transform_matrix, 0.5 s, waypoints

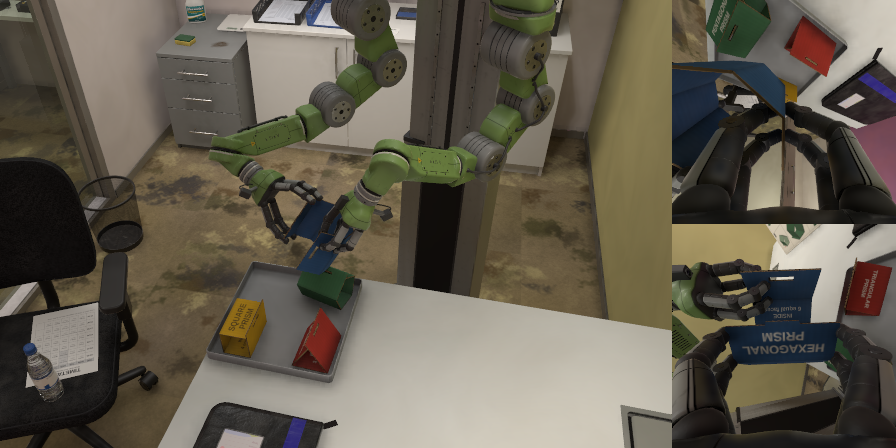R 455 -134 290, 6 91 -41, 35 -40 -85, 113, tips 18 -66 147, 18 64 148, -18 64 148, -18 -65 147. L 502 -17 294, 35 -40 -85, 69 72 -5, 0, tips 18 6 146, 18 -7 146, -18 -6 146, -18 6 146. Base. Camera 1363 602 1250, -63 -44 -64, -55 83 -2
right matrix: 0.936 0.347 0.061 0.455 0.088 -0.400 0.912 -0.134 0.341 -0.848 -0.405 0.290; gripper: 0.113; thumb: 0.018 -0.066 0.147; index: 0.018 0.064 0.148; middle: -0.018 0.064 0.148; ring: -0.018 -0.065 0.147
left matrix: -0.636 0.688 0.349 0.502 0.566 0.723 -0.396 -0.017 -0.525 -0.054 -0.850 0.294; gripper: 0.000; thumb: 0.018 0.006 0.146; index: 0.018 -0.007 0.146; middle: -0.018 -0.006 0.146; ring: -0.018 0.006 0.146
base: 0.000 0.000 0.000

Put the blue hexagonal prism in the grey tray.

right matrix: 0.936 0.349 -0.044 0.455 0.194 -0.405 0.893 -0.110 0.294 -0.845 -0.447 0.279; gripper: 0.098; thumb: 0.019 -0.042 0.149; index: 0.017 0.023 0.148; middle: -0.019 0.022 0.148; ring: -0.019 -0.016 0.146
left matrix: -0.347 0.870 0.350 0.502 0.788 0.473 -0.395 -0.016 -0.509 0.139 -0.850 0.295; thumb: 0.018 -0.015 0.133; index: 0.018 0.025 0.125; middle: -0.018 0.024 0.126; ring: -0.018 -0.027 0.124
